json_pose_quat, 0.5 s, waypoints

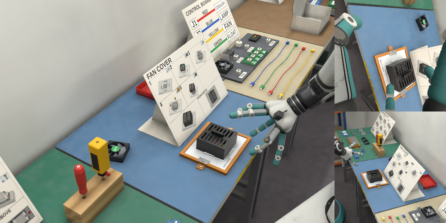R 450 -72 199, 40 65 -65, 80 -59 -9, 139, tips 0 -78 147, 112 -36 129, 46 63 147, -46 63 147, -112 -36 129. Base. Camera -108 618 922, 66 -46 -59, -58 -82 -1
{"arm": {"position": [0.450, -0.072, 0.199], "rotation": [0.224, -0.818, -0.395, -0.352], "gripper": 0.139, "thumb": [0.000, -0.078, 0.147], "index": [0.112, -0.036, 0.129], "middle": [0.046, 0.063, 0.147], "ring": [-0.046, 0.063, 0.147], "little": [-0.112, -0.036, 0.129]}, "base": [0.000, 0.000, 0.000]}

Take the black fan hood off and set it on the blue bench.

{"arm": {"position": [0.457, -0.088, 0.162], "rotation": [0.216, -0.890, -0.350, -0.198], "gripper": 0.105, "thumb": [0.000, -0.065, 0.147], "index": [0.112, -0.037, 0.129], "middle": [0.033, 0.046, 0.147], "ring": [-0.033, 0.046, 0.147], "little": [-0.112, -0.037, 0.129]}}
